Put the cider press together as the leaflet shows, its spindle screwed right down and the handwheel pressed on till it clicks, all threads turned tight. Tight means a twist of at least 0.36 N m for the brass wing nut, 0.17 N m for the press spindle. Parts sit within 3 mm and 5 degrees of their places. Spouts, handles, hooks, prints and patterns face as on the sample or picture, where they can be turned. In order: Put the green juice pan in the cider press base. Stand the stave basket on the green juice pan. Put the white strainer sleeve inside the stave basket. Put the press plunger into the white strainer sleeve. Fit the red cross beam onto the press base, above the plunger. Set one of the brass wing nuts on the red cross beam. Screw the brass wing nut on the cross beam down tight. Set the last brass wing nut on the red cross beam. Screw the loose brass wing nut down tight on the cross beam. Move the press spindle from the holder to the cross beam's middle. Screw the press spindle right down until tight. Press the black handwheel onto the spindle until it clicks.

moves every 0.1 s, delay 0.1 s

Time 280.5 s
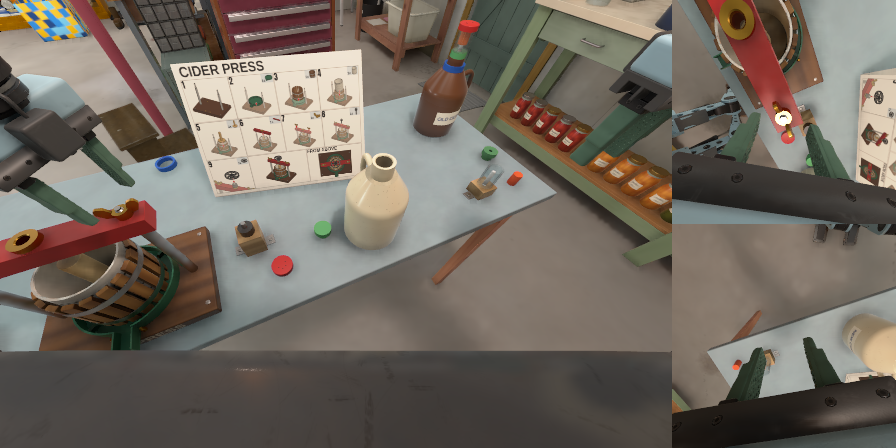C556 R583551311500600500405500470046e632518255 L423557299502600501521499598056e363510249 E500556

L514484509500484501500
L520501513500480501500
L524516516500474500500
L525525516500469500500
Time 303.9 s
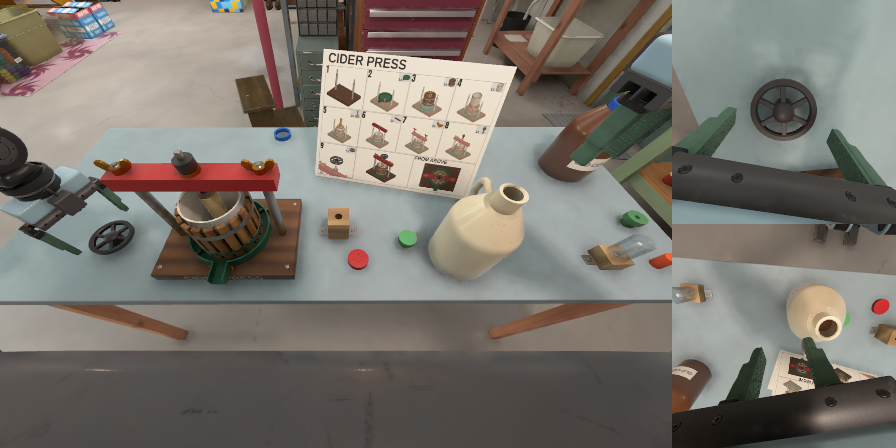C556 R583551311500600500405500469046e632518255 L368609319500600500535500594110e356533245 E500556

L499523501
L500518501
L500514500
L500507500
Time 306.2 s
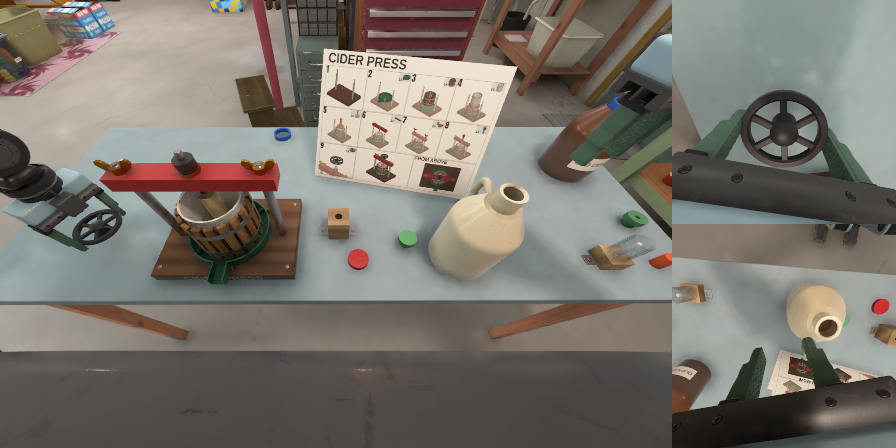C556 R583551311500600500405500470046e632518255 L368606319500600500535500594088e356532245 E500556

L506447500
L510447500500499500500
L513448500500498500500
L516449500499498500500
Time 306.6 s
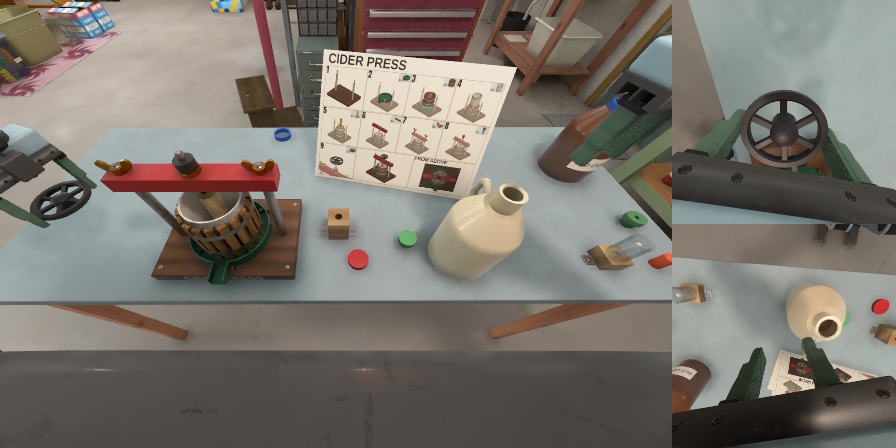C556 R583551311500600500405500469046e632518255 L371583319500600501533499595088e356529242 E500556

L520451500499499500500
L525453501500499500500
L530456501500498500500e508485513
L536461501500498500500
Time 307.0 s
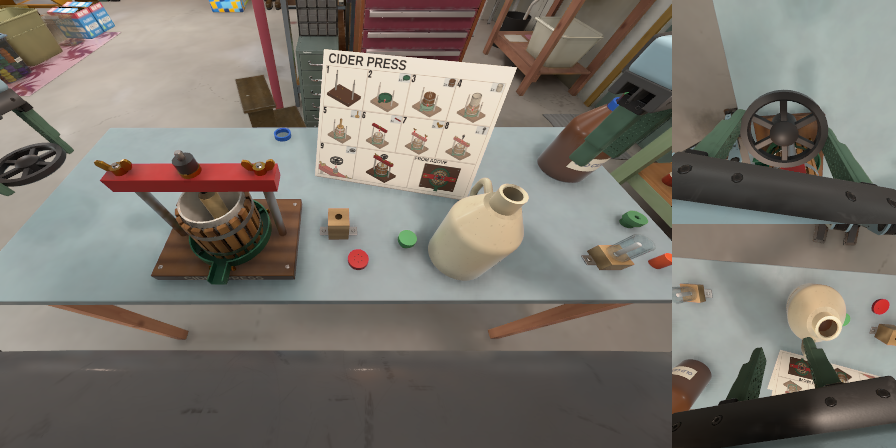C556 R583551311500600500405500470046e632518255 L381562319500600501530499595088e358521245 E500556

L541467501500498500500
L546473501500498500500
L549480501
L551485501500499500500
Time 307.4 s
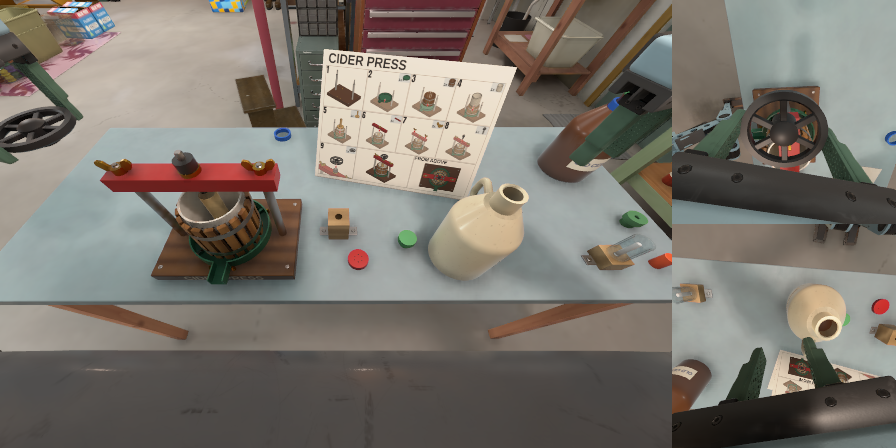C556 R583551311500600500405500470046e632518255 L400548320500600501527499596088e363513252 E500556

L552489501500498500500e520485522
L553493502
L552497502500499499500
L548503501500499499500
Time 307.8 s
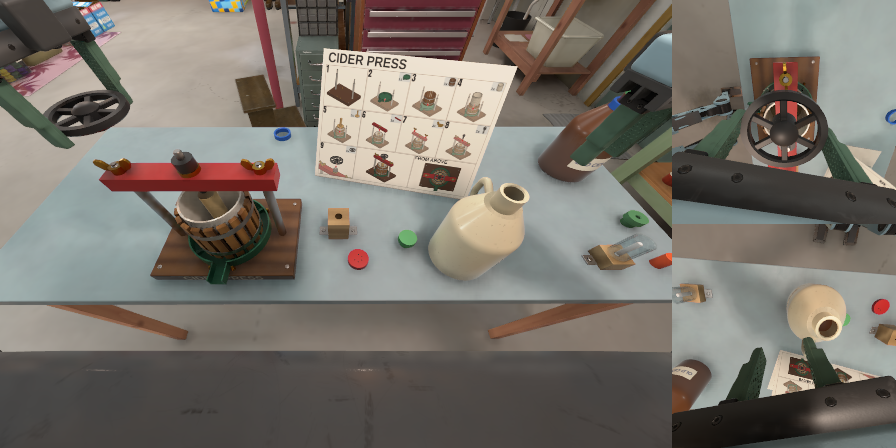C556 R583551311500600500405500470046e632518255 L423543320500600500525500597088e372506261 E500556

L540510501
L526517501
L514519501e504507509
L505512500
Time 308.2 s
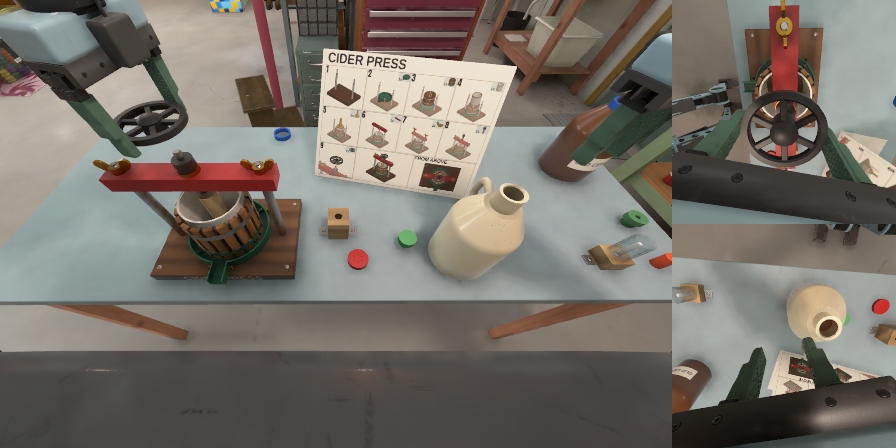C556 R583551311500600500405500470046e632518255 L438549320500600500524500597088e380502269 E500556

hold
hold
hold
L499504501
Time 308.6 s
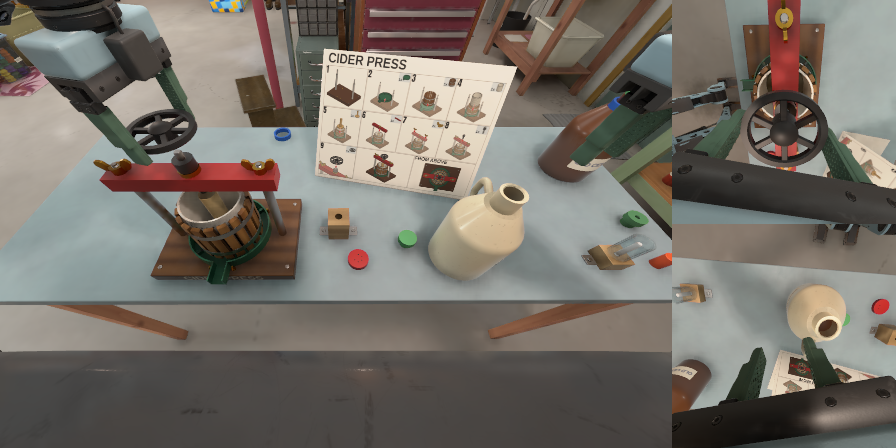C556 R583551311500600500405500469046e632518255 L439551320501600500524500597088e380504270 E500556

L499508502
L500510501
L500510500499501499500
L500510500
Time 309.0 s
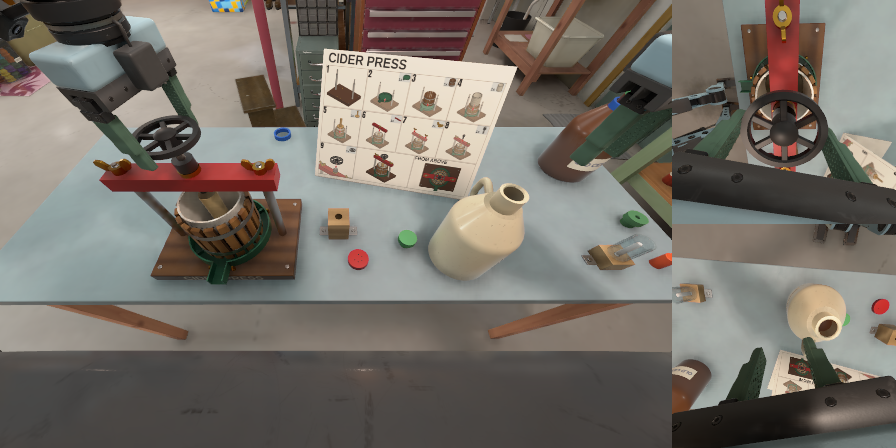C556 R583551311500600500405500470046e632518255 L439554321501600500525500597088e380505270 E500556

L500509500500500500500
L500507500
L500506500
L500508500
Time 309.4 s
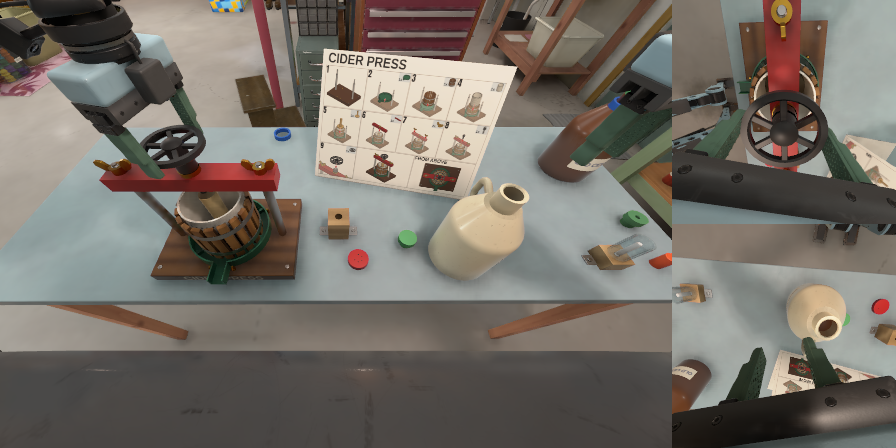C556 R583551311500600500405500470046e632518255 L438558321501600500525500597088e379506271 E500556

L500510500
L500512500
L500516500
L499517500
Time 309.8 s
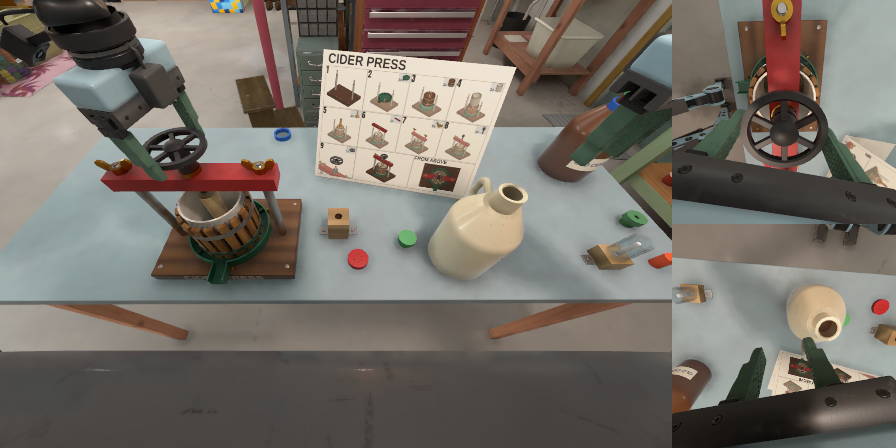C555 R583551311500600500405500470046e632518256 L438559321501600501524499597088e379507271 E500556

L499517500
hold
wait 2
L499510500
L499504500
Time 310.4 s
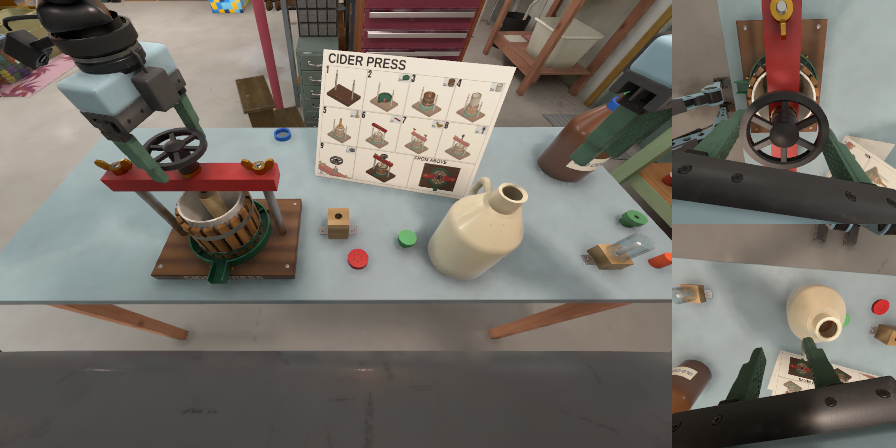C555 R583551311500600500405500470046e632518256 L438559321502600501524499597087e378507271 E500556

L499500500
L499498500
hold
hold
L499497500498500501523
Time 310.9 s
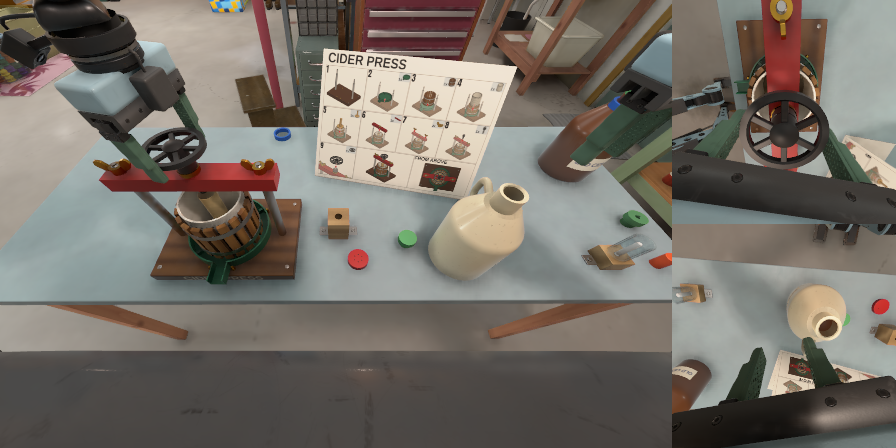C556 R583551311500600500405500470046e632518255 L439559321502600501525499597087e378507270 E500556

hold
hold
hold
L500494499
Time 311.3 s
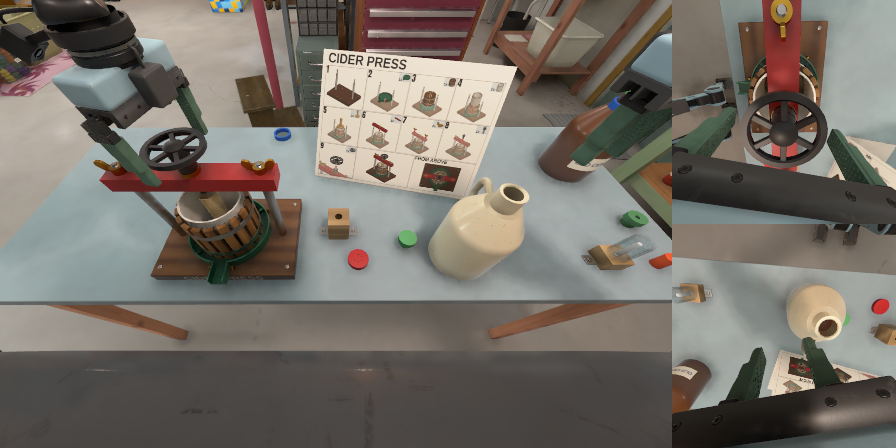C556 R583551311500600500405500470046e632518255 L438558321501600500525500597110e379506270 E500556

L500481499e501496499
L497472496
L491471489
L481475479
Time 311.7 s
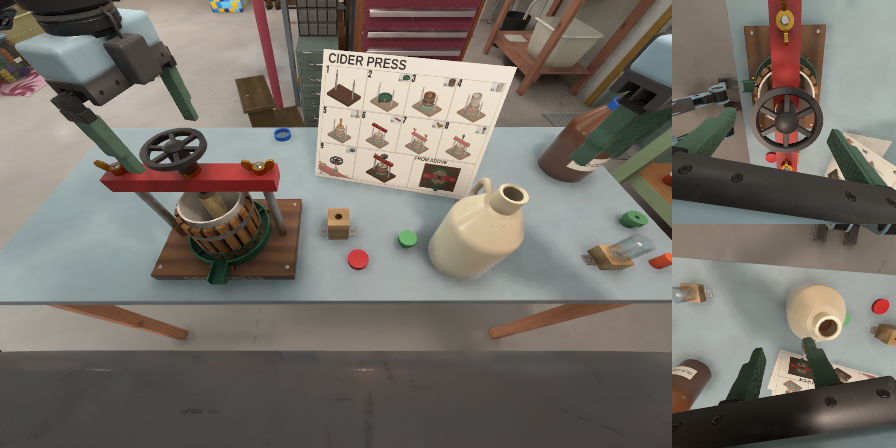C556 R583551311500600500405500469046e632518255 L437550320501600499525500597110e379504270 E500556

L472481468501500501500
L470487466
L476491472
L485495483
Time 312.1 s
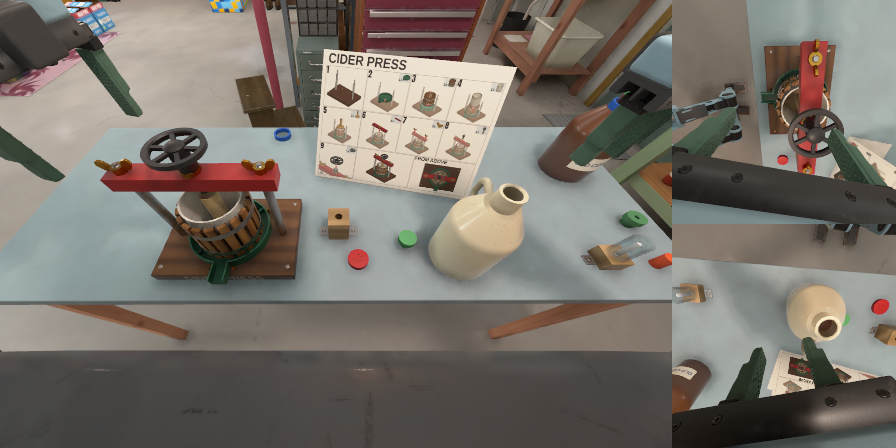C555 R583551311500600500405500469046e632518255 L426542307500600501524499597110e371504258 E500556

L494499494
hold
hold
L500500500
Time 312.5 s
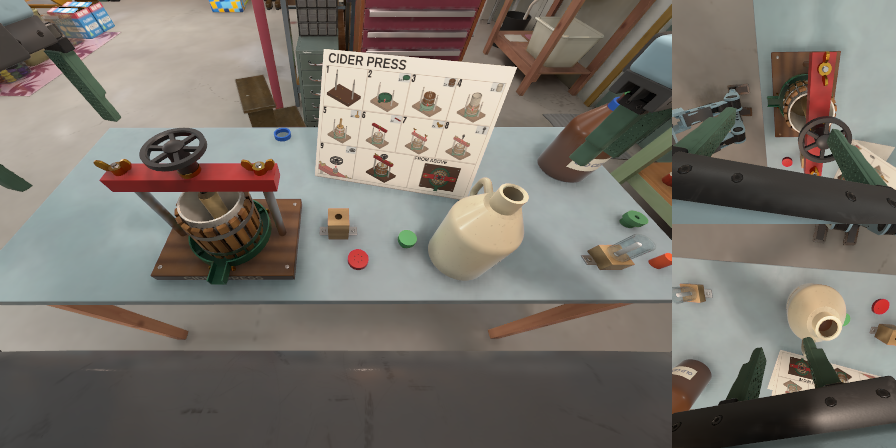C556 R583551311500600500405500470046e632518255 L424541304500600500525500597110e367505254 E500556

hold
hold
hold
hold
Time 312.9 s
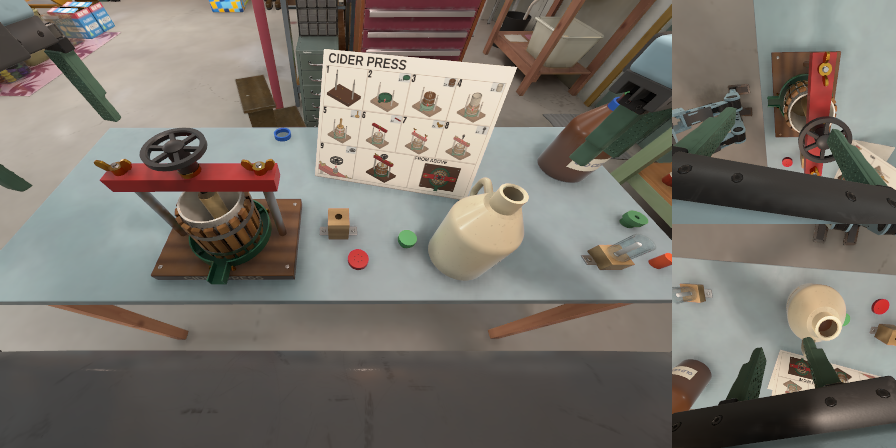C556 R583551311500600500405500470046e632518255 L424541304500600500525500597110e367505254 E500556

hold
hold
hold
hold
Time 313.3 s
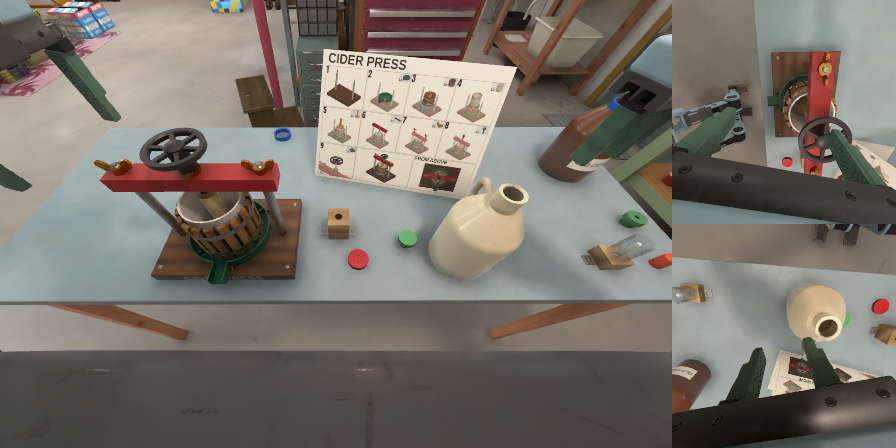C556 R583551311500600500405500470046e632518255 L424541304500600500525500597110e367505254 E500556

done
